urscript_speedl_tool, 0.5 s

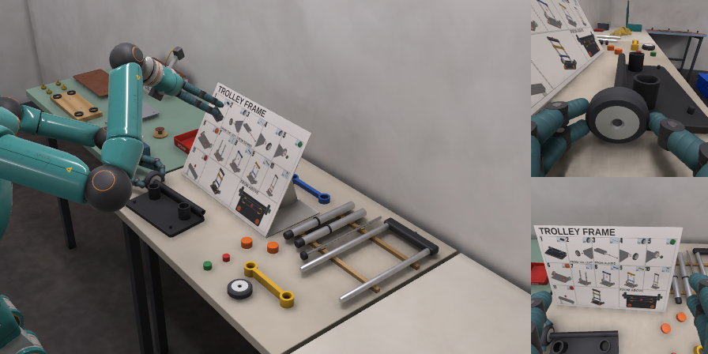R -172 682 1497, 55 64 54, 70 0 -72, 126, tips 0 -75 146, 12 74 147, -12 74 147. L -342 1032 1696, 68 21 -70, -71 0 -70, 54, tips 0 35 146, 12 -37 147, -12 -36 147. Base. Camera 1823, 0 52 86, 100 1 0

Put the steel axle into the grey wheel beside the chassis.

speedl(in_tool([0.000, 0.000, 0.000, 0.00, 0.00, 0.00]), a=5) # right
rq_move(0) # right
set_thumb([0.000, 0.000, 0.000]) # right
set_index([0.000, 0.000, 0.000]) # right
set_middle([0.000, 0.000, 0.000]) # right
speedl(in_tool([0.000, 0.000, 0.000, 0.00, 0.00, 0.00]), a=5) # left
rq_move(100) # left
set_thumb([0.000, 0.025, 0.001]) # left
set_index([0.000, -0.019, 0.000]) # left
set_middle([0.000, -0.020, 0.000]) # left
set_base([0.000, 0.000, 0.000])
